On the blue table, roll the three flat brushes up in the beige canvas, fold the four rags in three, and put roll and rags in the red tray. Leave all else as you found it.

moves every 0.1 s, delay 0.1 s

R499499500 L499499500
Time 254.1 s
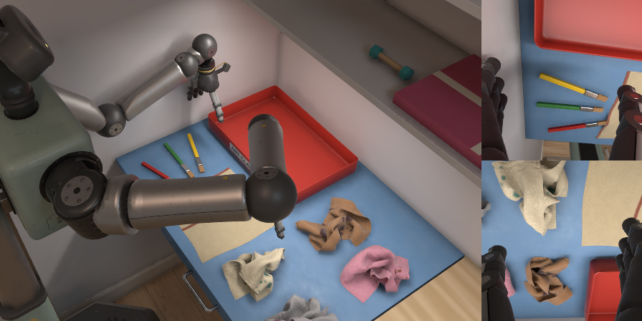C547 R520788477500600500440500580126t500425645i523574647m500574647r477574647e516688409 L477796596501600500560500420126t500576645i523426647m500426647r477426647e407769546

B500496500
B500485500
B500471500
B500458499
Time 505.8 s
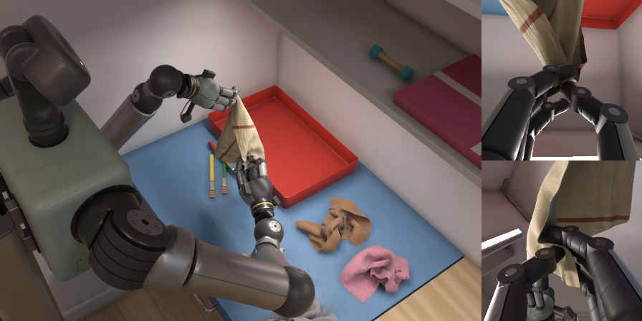C547 R510774514476486596429570493000t500496643i523492643m500509650r477493643e530735386 L497736535564560548442497581000t500508644i523506643m500492649r477504644e400769501

R509493486487499506500 L499510505499500503500
R508493488487499505500 L499510505498500503500
R507492490487498505500 L499510504498500502500
R506492491488498506500 L499510504498500503500
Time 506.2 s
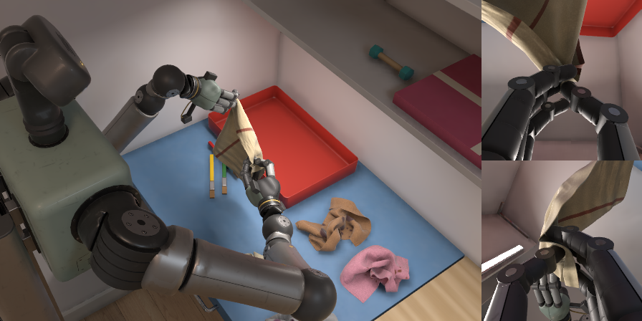C547 R514772509475503597423561478000t500496643i523492643m500509650r477493643e537723378 L497740537562564546442497581000t500508644i523506643m500492649r477504644e401770498

R506492491487499506500 L499510505498500503500
R507492492487499505500e510472493 L499510504497500503500
R507491493487498505500 L499510504497500504500
R507490494487498506500 L499510504498499504500
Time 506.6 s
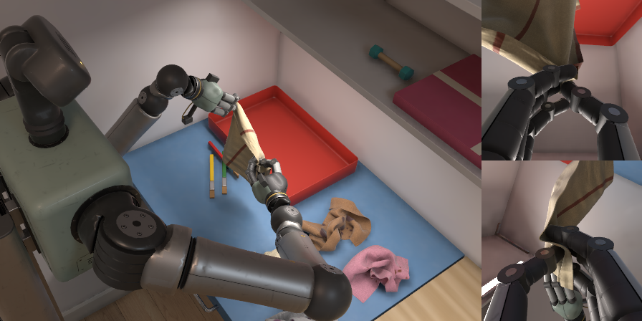C547 R518769505473520594419549466000t500496642i523492643m500509650r477493643e542711374 L497745539558569543442497582000t500508644i523506643m500492649r477504644e403770494

R507490494487499506500 L499510504498499503500
R507489496487499506500 L499511504498500503500
R507489496487498506500 L499511504497500503500
R506489497487498505500 L499511504497500503500
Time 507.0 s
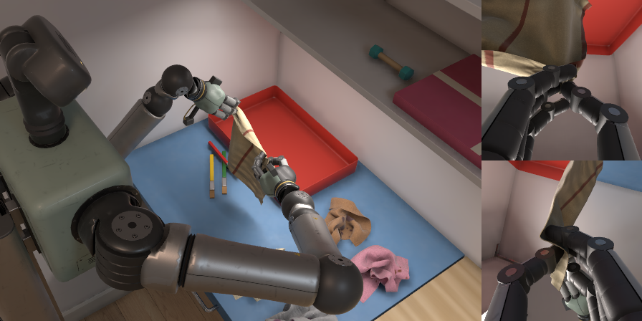C547 R521765503469535588416534457000t500496642i523492643m500509650r477493643e544701373 L497750541554573541442498581000t500508644i523506643m500492649r477504644e405770492

R506488498487499505500 L499511503498500503500
R506487499487499506500 L499512503498500504500
R505488500488498506500 L499512504498500504500
R504490501490499504500 L499509503498500502500
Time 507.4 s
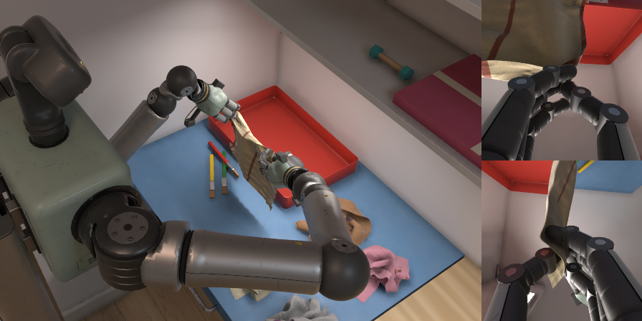C547 R524761502464548580415518450000t500496642i523492643m500509650r477493643e545692375 L497756542550577538442497581000t500508644i523506643m500492649r477504644e406770491

R502492501492499503500 L499506502499500501500
R500495500 L499502500499500501500
R499498500499500500500
hold
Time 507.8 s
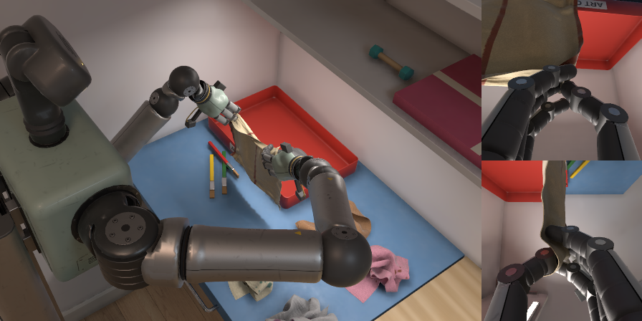C547 R525759503462553576415512449000t500496642i523492643m500509650r477493643e545689377 L497758543549579537442498582000t500508644i523506643m500492649r477504644e407770490

R499499499
hold
hold
hold
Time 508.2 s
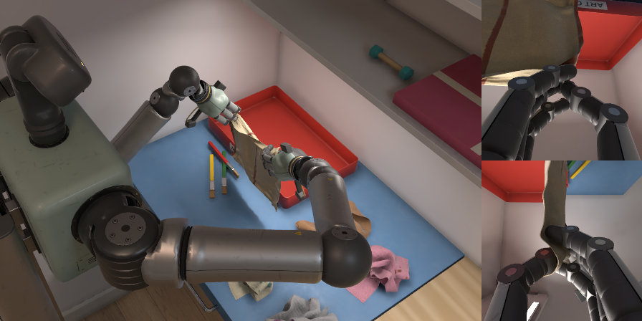C547 R525759503462553576415512449000t500496642i523492643m500509650r477493643e545689377 L497758543549579537442498582000t500508644i523506643m500492649r477504644e407770490

hold
hold
L499500501
hold
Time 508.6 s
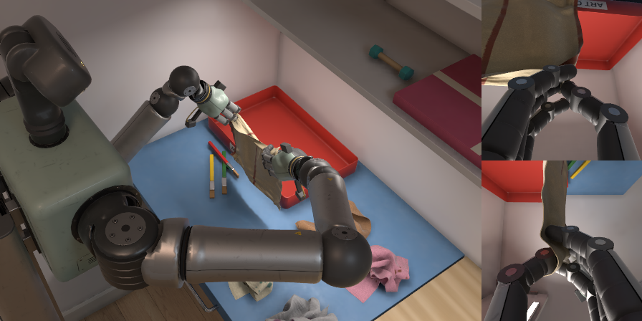C547 R525759503462553576415512449000t500496642i523492643m500509650r477493643e545689377 L497758543549579537442498582000t500508644i523506643m500492649r477504644e407770490

hold
L498499500
hold
hold
hold
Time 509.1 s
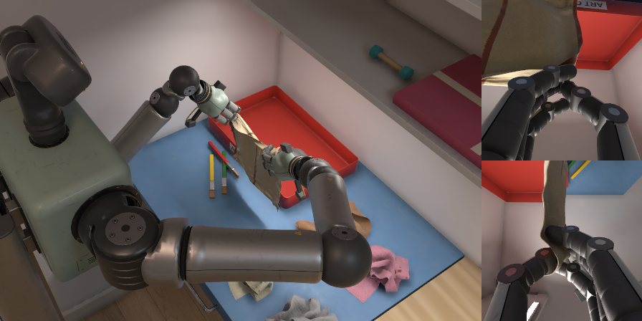C547 R525759503462553576415512449000t500496642i523492643m500509650r477493643e545689377 L497758543549579537442498582000t500508644i523506643m500492649r477504644e407770490

hold
hold
hold
L499500500
R499502500 L499503500
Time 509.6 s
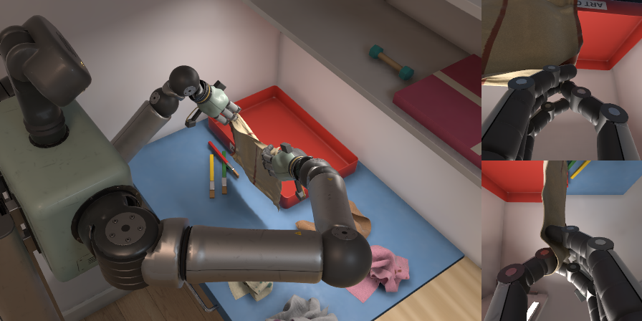C547 R525759503462553576415512449000t500496642i523492643m500509650r477493643e545689377 L497758543549579537442498582000t500508644i523506643m500492649r477504644e407770490

R499506500499500499500e500498506 L498507499500500501500
R498511499498500499500 L498512499499500501500
R498513499498500498500 L498515498499500501500
R498514499498500498500 L498515498499500502500
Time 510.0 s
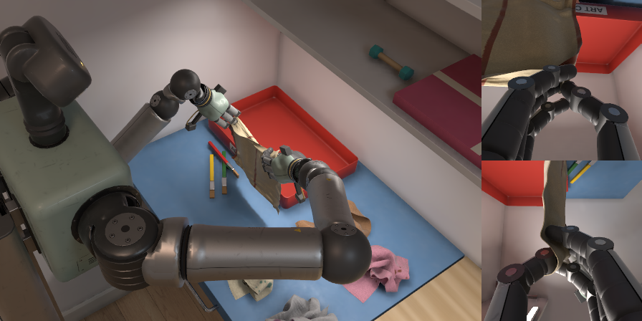C547 R525764503463555575415512449000t500496642i523492643m500509650r477493643e545689379 L497763542548580536442498582000t500508644i523506643m500492649r477504644e404771489

R498512499498501498500 L497515497499500502500
R498512499498501498500 L496514497499500502500
R497511498498500498500 L495513497499500502500
R497511498498500498500 L495512497499500501500
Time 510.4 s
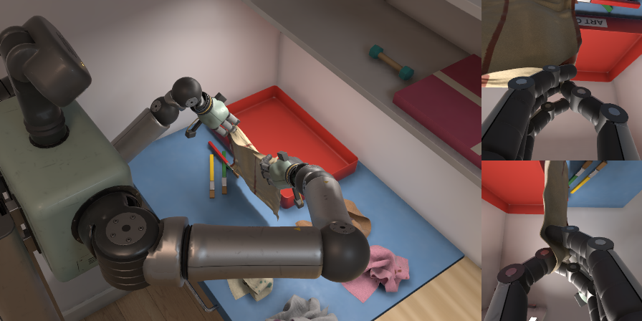C547 R525770502465559573415513449000t500496642i523492643m500509650r477493643e545691381 L496769541545582535442497582000t500508644i523506643m500492649r477504644e401772489

R497510498498500498500 L494512496498500501500
R494509496498501498500 L492511495498500502500
R491508494498501498500 L491509494498500503500
R488508492499501497500 L489508493498500503500
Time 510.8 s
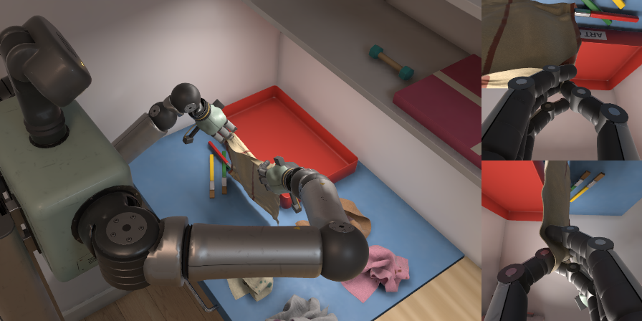C547 R523774501467562572415514449000t500496642i523492643m500509650r477493643e545692381 L493775539543584532442498582000t500508644i523506643m500492649r477504644e399773486

R487507492499501497500 L488508492498500502500
R487507492 L488508492499500502500
R489508492499500498500 L489508492499500503500
R489508492499501498500 L489508493498500503500
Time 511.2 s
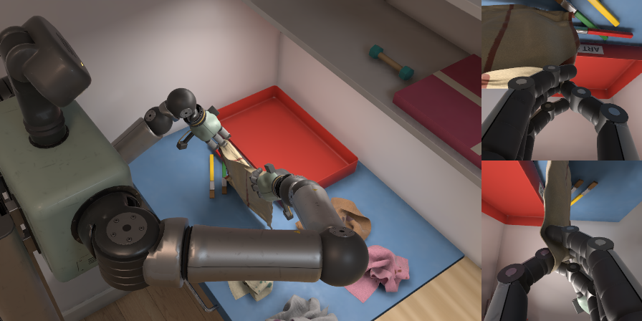C547 R518778497470564571415517450000t500496642i523492643m500509650r477493643e545693380 L489778536540587530442498582000t500508644i523506643m500492649r477504644e395773483

R489508493499501498500 L489508494498500502500
R488508493e500500502 L489508493498500502500
R488508493499500499500e500500502 L489507492498500503500
R488508493499500498500 L488507492498500503500
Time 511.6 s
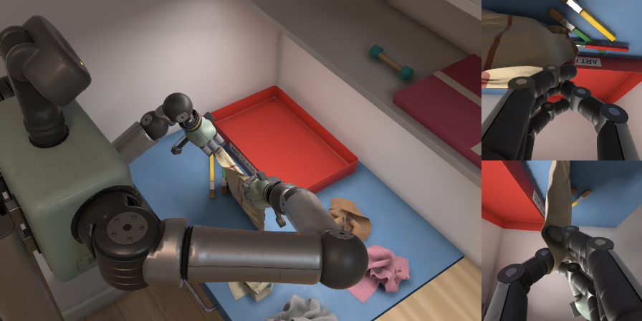C547 R513782494472565571415518450000t500496642i523492643m500509650r477493643e545694379 L484782532537589528442498582000t500508644i523506643m500492649r477504644e392774480

R489509492498501498500 L489507493498500502500
R490506494 L491505495499500502500
R493504496 L493503496
R496502498500500499500 L496502498
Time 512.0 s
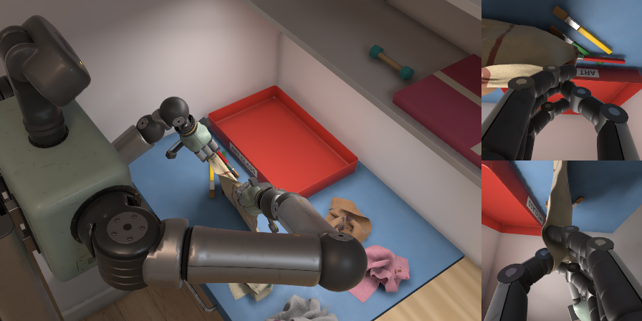C547 R510785491474567570415519451000t500496642i523492643m500509650r477493643e545696379 L481785530534590526443498582000t500508644i523506643m500492649r477504644e389774478

R498500499
hold
hold
hold
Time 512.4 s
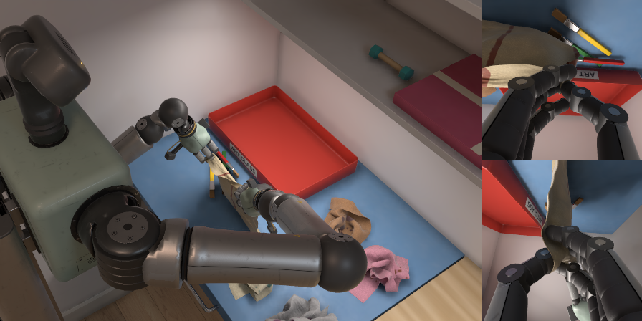C547 R510785491475567570415519451000t500496642i523492643m500509650r477493643e545696379 L480785530534590526443498582000t500508644i523506643m500492649r477504644e389774478

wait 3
R497503498 L496502498499500501500
R494507496499500499500 L493506496498500502500
R490511494 L490510493498500502500
R488513493499500499500 L488513492498500502500
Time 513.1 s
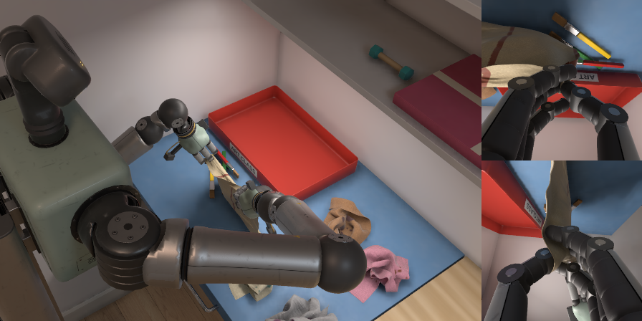C547 R508788490475568569415520451000t500496642i523492643m500509650r477493643e544698379 L479787529532591524443499582000t500508644i523506643m500492649r477504644e388774476

R487515491498501498500 L488514492498500503500
R487515492498501498500 L488515492498500503500
R487515492498500498500 L487515492498500503500
R488514493 L487514492497500503500
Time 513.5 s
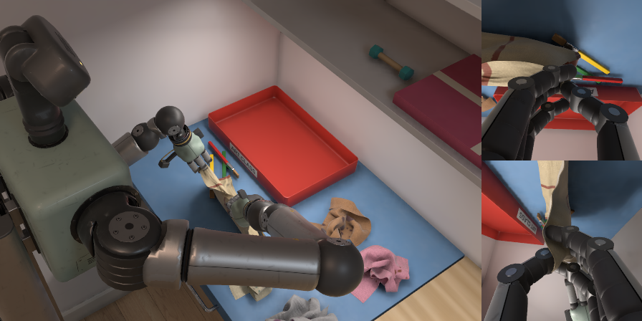C547 R503795487477570568415520451000t500496642i523492643m500509650r477493643e544702380 L474794525528593521443499582000t500508644i523506643m500492649r477504644e383774473

R488514493499501499500 L488514492497500503500
R488514492498501498500 L488514492498500504500
R488514492498500498500 L488514492498500503500
R487514493499500498500 L487515492497500503500
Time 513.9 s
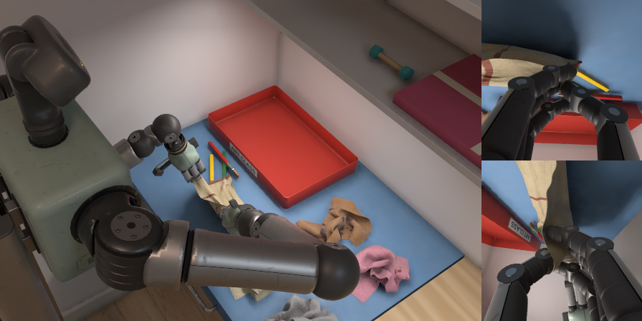C547 R499801483479572566416521451000t500496642i523492643m500509650r477493643e543706380 L469800522524596518443499582000t500508644i523506643m500492649r477504644e379774470

R488514492499501498500e496516497 L488515492497500503500
R488515491498501498500e495518496 L488514493498500504500
R488514492498501498500e496514500 L487515493498500504500
R487513493499500498500e497510504 L487515493498500503500
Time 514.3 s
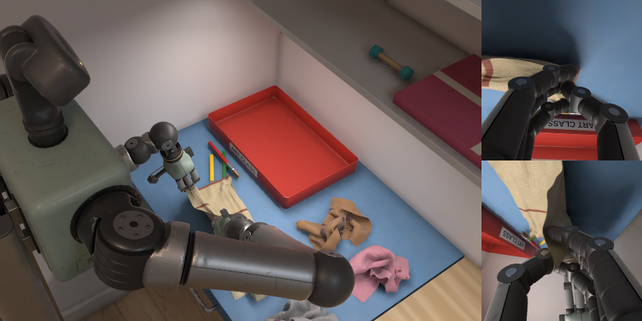C547 R494808480482574565416522451000t500496642i523492643m500509650r477493643e541713380 L464807518519597514443499582000t500508644i523506643m500492649r477504644e376773467

R487514493499500498500e497510504 L488514493498500503500
R488513493499501498500 L488514493498500503500
R488512493498501498500 L488514493497500503500
R489511493498501498500 L489513493497500503500
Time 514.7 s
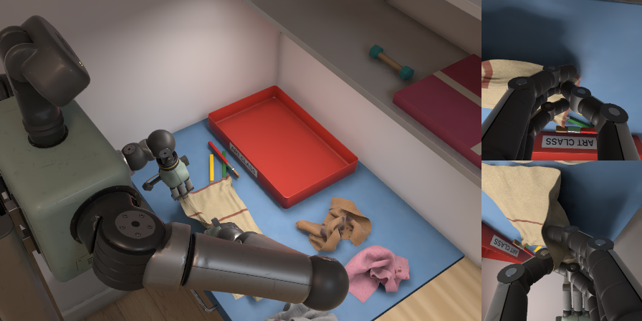C547 R489814477485576564416524452000t500496642i523492643m500509650r477493643e540717381 L459814515514598511443499582000t500508644i523506643m500492649r477504644e373772464

R490509494 L490511493498500503500
R490508494498500499500 L490510493499500503500
R491508494 L490510494499500502500
R490507495498500499500e496509499 L490509495498500502500
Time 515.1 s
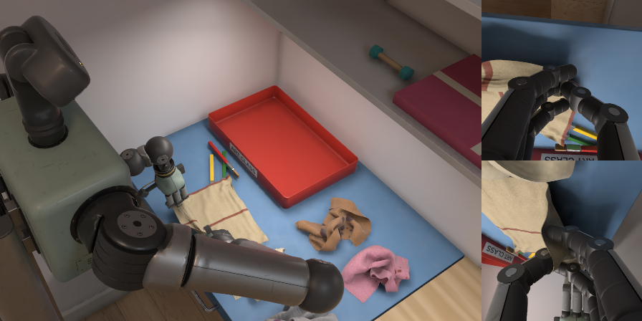C547 R485818474487577562416524452000t500496642i523492643m500509650r477493643e539720382 L455818512510599508443500582000t500508644i523506643m500492649r477504644e371772463

R491507494497500499500e495511496 L490508494
R492506495e496509497 L491508493499500502500
R492505495498500500500e497507500 L492508494499500502500
R492504496498500499500 L492507495499500502500
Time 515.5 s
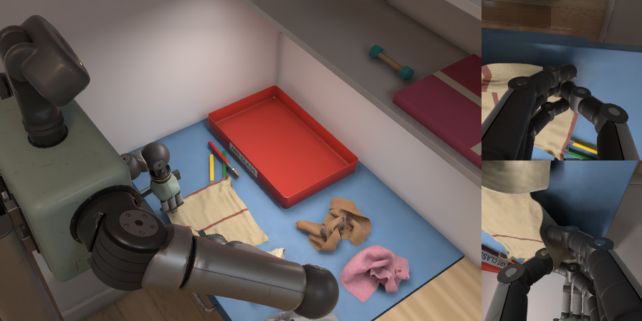C547 R481822472487579559416524451000t500496642i523492643m500509650r477493643e537725381 L451823509507600505443500582000t500508644i523506643m500492649r477504644e368771461

R494503496498500499500 L493505497499500501500
R496502497 L495503498499500501500
L497501498
R499500499 L499500499
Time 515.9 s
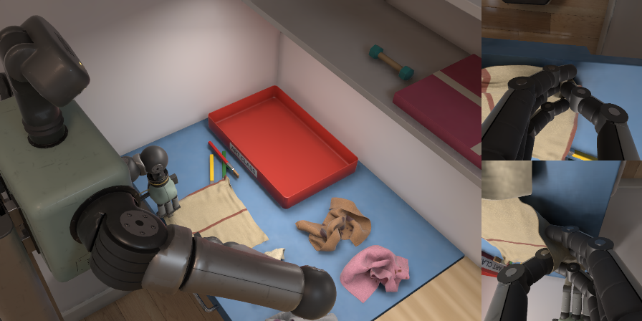C547 R479823471488581558417523450000t500496642i523492643m500509650r477493643e536726381 L449825508505600504443500582000t500508644i523506643m500492649r477504644e368771460

hold
hold
hold
hold
R498500498 L499500499499501500500
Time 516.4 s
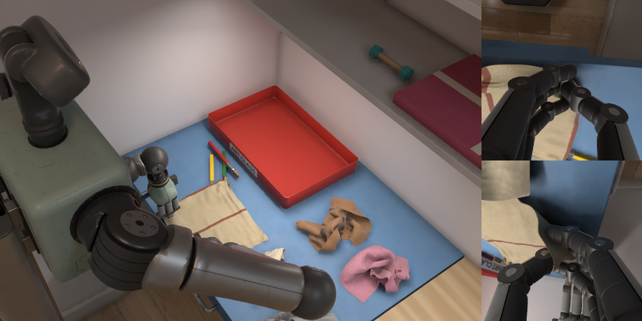C547 R479823471488581558416523450000t500496642i523492643m500509650r477493643e536726381 L449825508505600504443500582000t500508644i523506643m500492649r477504644e368771460

R496501497 L499501500498501500500
R494502495499501501500 L499502500498502501500
R492502494 L499502500497503501500
R492503494500501501500 L499503501497503501500
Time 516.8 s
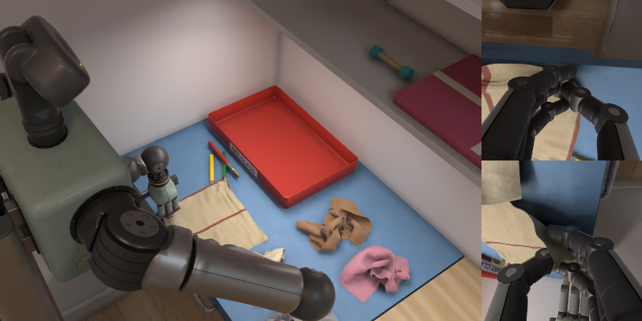C547 R477824469488581557416522451000t500496642i523492643m500509650r477493643e535727381 L449826508504600500445502584000t500508644i523506643m500492649r477504644e371771457

R493504493500501501500 L499503501497503501500
R494503494500501501500 L499502500497503501500
R495501496
R497500498500501500500 L499500500
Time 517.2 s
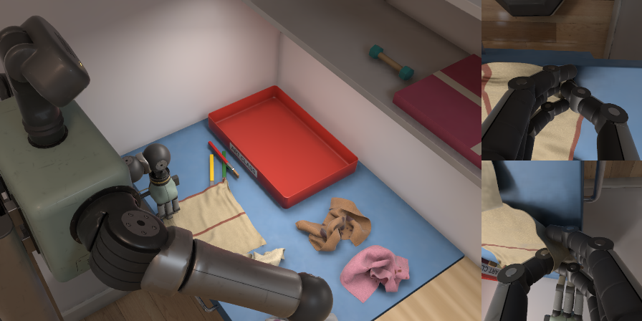C547 R475825466487581557415521452000t500496642i523492643m500509650r477493643e535729379 L449827508503600496448505586000t500508644i523506643m500492649r477504644e376771455

L499500500
hold
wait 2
Lt500489494i500498500m500514494r500499500
L498500501t500500497i500488502m500503496r500489502
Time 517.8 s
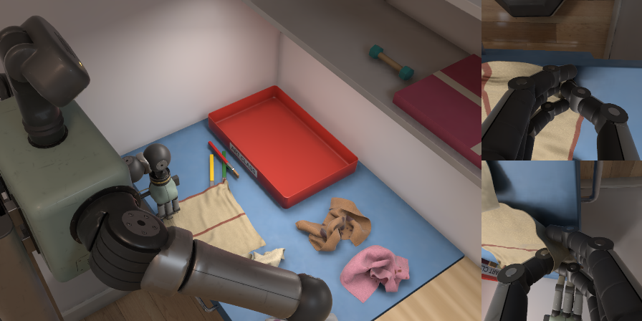C547 R475825466488581557415521452000t500496642i523492643m500509650r477493643e534729379 L449827508503600496448505586000t500508644i523506643m500492649r477504644e375771455

L498500502t500513500i500475503m500489497r500481502
L498499502t500519501i500472503m500484498r500476503
L498499502t500518502m500482499r500480502
Lt500511501m500490500
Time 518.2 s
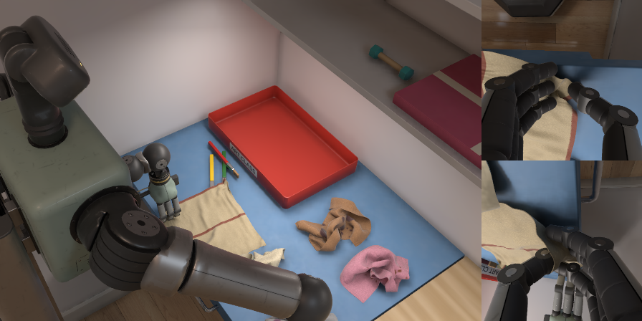C547 R475825466488581557415521452000t500496642i523492643m500509650r477493643e534729379 L448827509503600496448505586026t500522645i523479647m500479647r477481646e376771455

L499500501t500505500
L498499502i500498500
L498499502
L498500501
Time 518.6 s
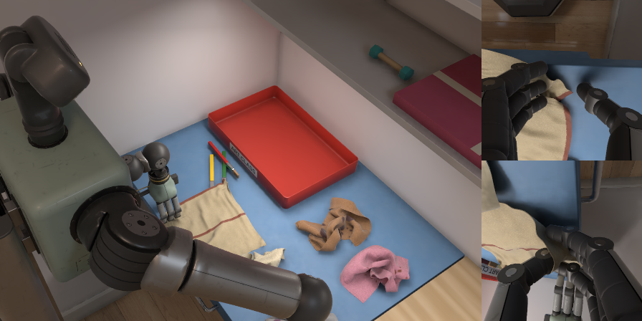C547 R475825466488581557415521452000t500496642i523492643m500509650r477493643e534729379 L448827510503600496448505586034t500527645i523475647m500475646r477476647e376771455

L498501501
L498501502
L498500502
L498500502
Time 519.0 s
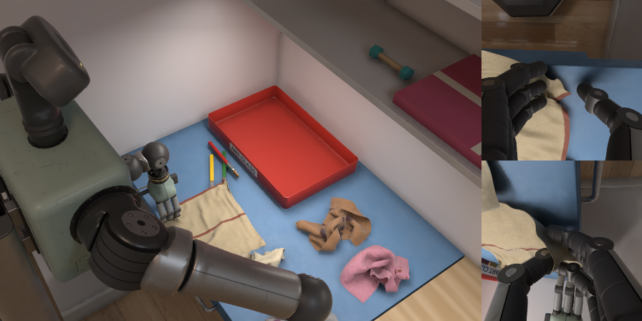C547 R475825466488581557415521452000t500496642i523492643m500509650r477493643e534729379 L447828510503600496448505586035t500527645i523475647m500475646r477475647e376771455

hold
hold
L499500500
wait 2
L499493501500502500500t500498500i500504500m500503500r500503500
L500485502501503501500t500499500i500501500m500501500r500502500
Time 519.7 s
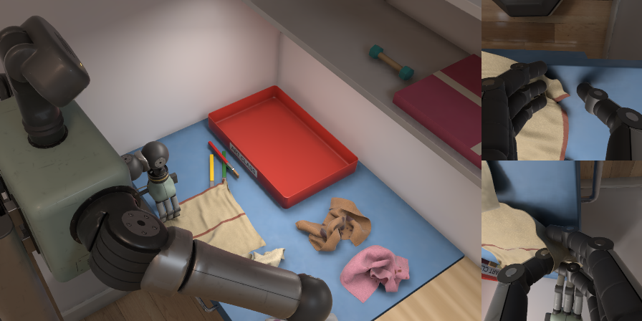C547 R475825466488581557415521452000t500496642i523492643m500509650r477493643e534729379 L447828511503600496449505586034t500527645i523475647m500475646r477475647e377771455

L501479503502504502500t500494499i500504499m500503499r500504499
L501477504503506502500t500488497i500506498m500506499r500506498
L502482505502511501500t500499500i500501500m500502500r500501500
L503488506501515501500t500499500i500501500m500501500r500501500
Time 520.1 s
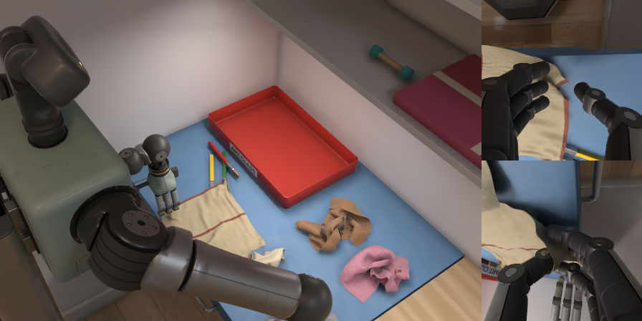C547 R475825466488581557415521452000t500496642i523492643m500509650r477493643e534729379 L448819513500600499456501590023t500520643i523480646m500479646r477481646e378772458

L504490508500516500500t500504502i500498501m500499501r500498501
L506491509500516500500
L507492509500516500500
L508493510500516500500
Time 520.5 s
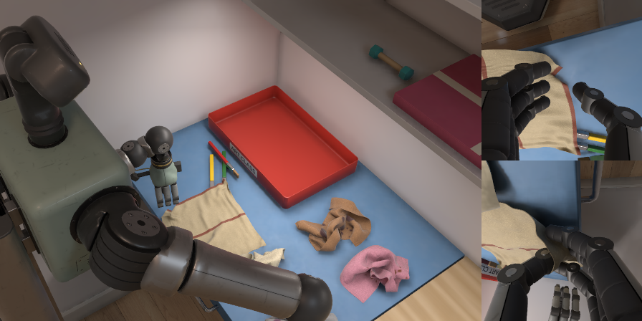C547 R475825466488581557415521452000t500496642i523492643m500509650r477493643e534729379 L450815516500600500479500598026t500523645i523479646m500478647r477479646e384773459

L509493511500517500500
L509494511499517500500
L510494513500516500500
L511495513500516500500
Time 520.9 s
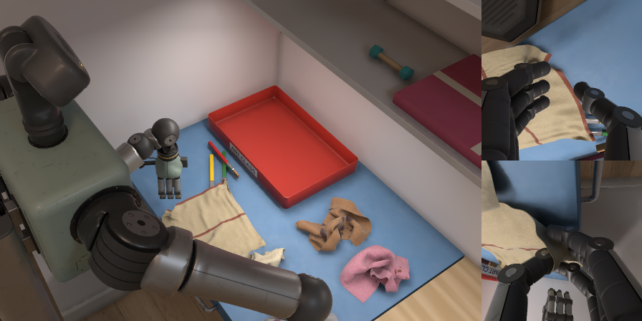C547 R475825466488581557415521452000t500496642i523492643m500509650r477493643e534729379 L454813521500600499505501600027t500523645i523479647m500478647r477479647e392773462

L511496513500517500500
L511496512500516500500
L511496512500516499500
L510497512500516499500
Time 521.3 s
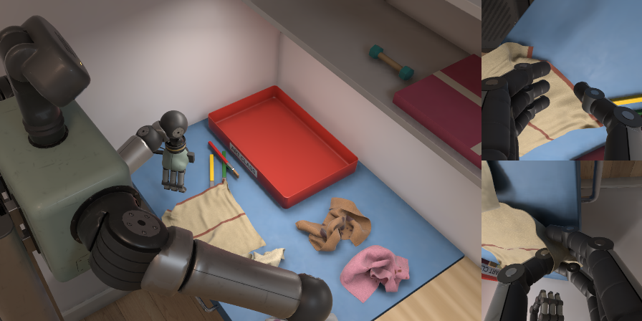C547 R475825466488581557415521452000t500496642i523492643m500509650r477493643e534729379 L459811527499600500529501596027t500523645i523479647m500478647r477479647e399773467

L510498512500517500500
L510498512500517500500
L509499512500516500500
L509499510500516500500
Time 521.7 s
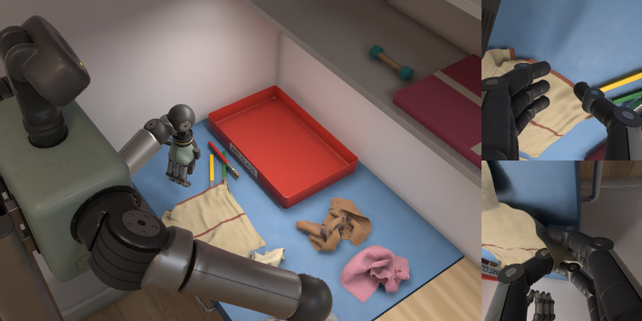C547 R475825466488581557415521452000t500496642i523492643m500509650r477493643e534729379 L464810533500600499552501585027t500523645i523479647m500478647r477479647e405772471

L508499510500516500500
L508500510500516500500
L508501510500517499500
L508501510500517499500
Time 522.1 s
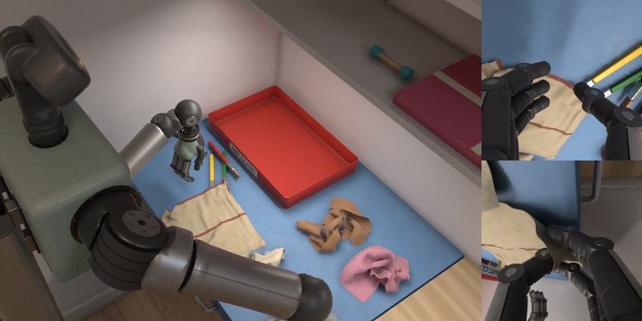C547 R475825466488581557415521452000t500496642i523492643m500509650r477493643e534729379 L468811537499600500572501570027t500523645i523479647m500478647r477479647e410771476

L508501510500516500500
L509501510500516500500
L509502510500517500500
L508503510500516499500
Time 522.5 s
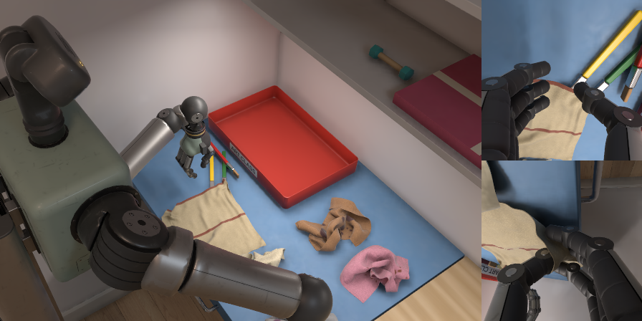C547 R475825466488581557415521452000t500496642i523492643m500509650r477493643e534729379 L472812542499600500587501549027t500523645i523479647m500478647r477479647e414770481

L508503510500516499500
L508504509500516500500
L508504509500517500500
L508504509500516499500
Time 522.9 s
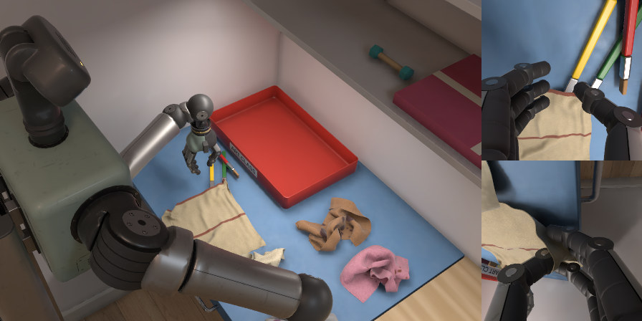C547 R475825466488581557415521452000t500496642i523492643m500509650r477493643e534729379 L476814546499600500597501526027t500523645i523479647m500478647r477479647e419767486

L507503507500513499500
L504503505500509500500
L501501502500505500500
hold
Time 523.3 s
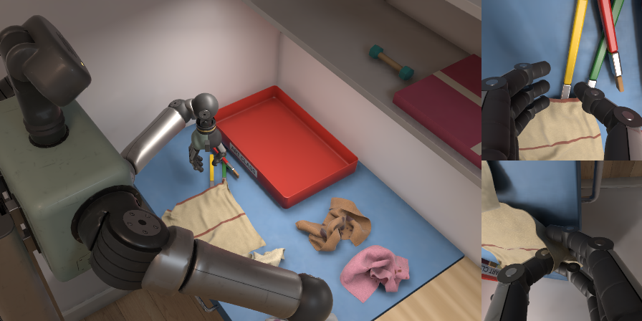C547 R475825467488581557415521452000t500496642i523492643m500509650r477493643e534729379 L479815550499600500600501509027t500523645i523479647m500478647r477479647e422765490

hold
L501503500
L502508500e499498510
L503511501e499497514
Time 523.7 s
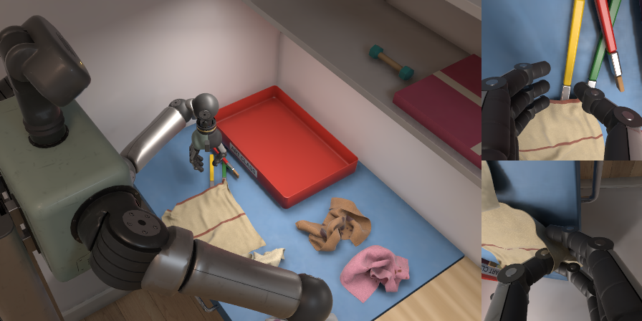C547 R475825466488581557415521452000t500496642i523492643m500509650r477493643e534729379 L479817550499600500600501508027t500523645i523479647m500478647r477479647e422765492

L504513501e497497517
L503514500e494498518
L501513500e493498516
L500510499e493499514
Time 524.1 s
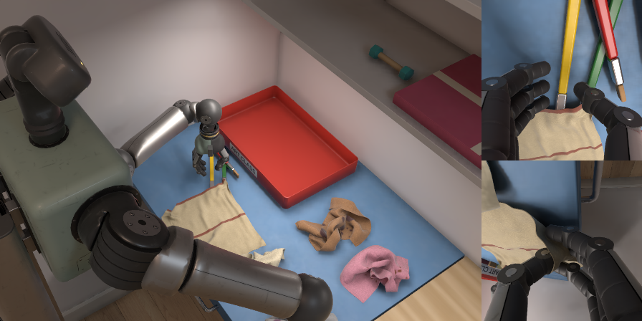C547 R475825467488581557415521452000t500496642i523492643m500509650r477493643e534729379 L481823550499600500600501508027t500523645i523479647m500478647r477479647e419764498

L499509499
L499508500
L499507500
L499504499
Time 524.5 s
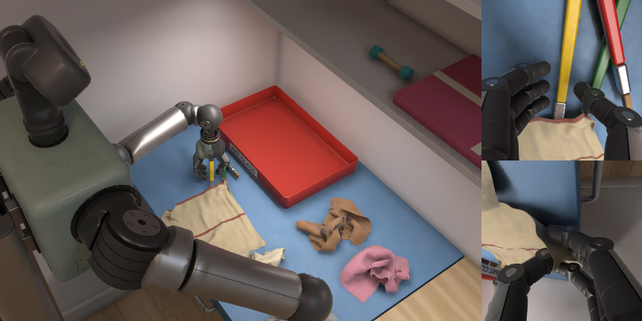C547 R475825466488581557415521452000t500496642i523492643m500509650r477493643e534729379 L481827550499600500600501508027t500523645i523479647m500478647r477479647e417764502

L499502499
hold
hold
hold
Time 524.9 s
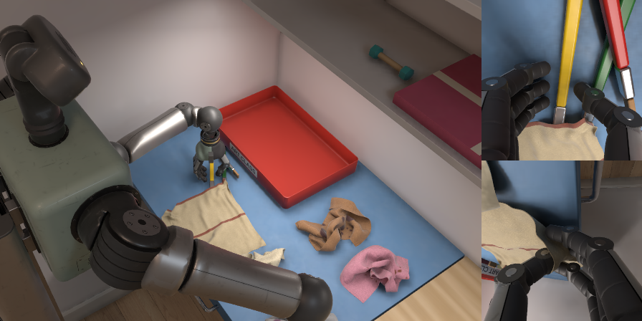C547 R475825467488581557415521452000t500496642i523492643m500509650r477493643e534729379 L481828550500600500600500508027t500523645i523479647m500478647r477479647e416764502

Lt500496500i500503500m500504500r500503500
Lt500495500i500505500m500505500r500505500
Lt500494500m500505500r500505500
Lt500494500i500505500m500505500r500505500
Lt500495500i500505500m500505500r500505500
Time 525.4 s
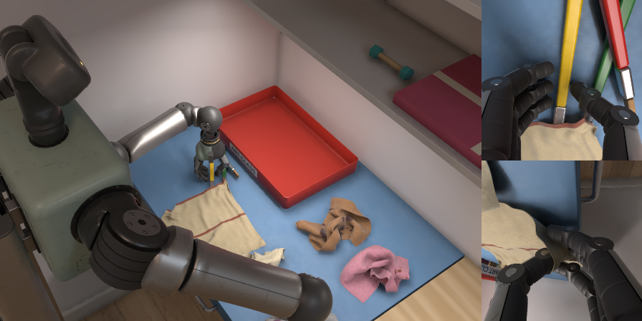C547 R475825467488581557415521452000t500496642i523492643m500509650r477493643e534729379 L481828550500600500600500508016t500518645i523484647m500484647r477484647e416764502

Lt500495500i500505500m500505500r500505500
Lt500494500i500505500m500506500r500505500
Lt500499500i500505500m500501500r500501500
L499500499t500496498i500501499m500502499r500502499
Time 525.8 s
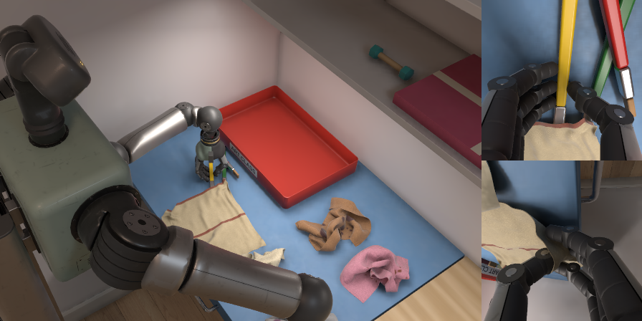C547 R475825466488581557415521452000t500496642i523492643m500509650r477493643e534729379 L481828550500600500600500508010t500515646i523487647m500487648r477487647e416764502

Lt500493496i500502498m500503498r500503498
Lt500490496i500503498m500505498r500505498
hold
hold
